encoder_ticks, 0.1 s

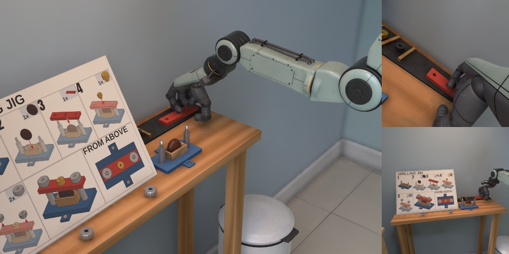R joints 61 18 77 -1 -58 2, 395 -545 14, 0 0 -100, 45 -89 0, 28, tips 22 24 129, 22 90 131, 8 53 90, -14 48 79. Torso joints 711. Base. Camera 945 727 801, -34 -79 -51, -92 40 0
2746,2254,2922,2031,1390,2075,28,22,24,129,22,90,131,8,53,90,-14,48,79,711,0,0,2048

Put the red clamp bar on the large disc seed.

2747,2278,2896,2032,1390,2075,26,22,24,129,22,86,130,8,53,90,-14,49,79,711,0,0,2048
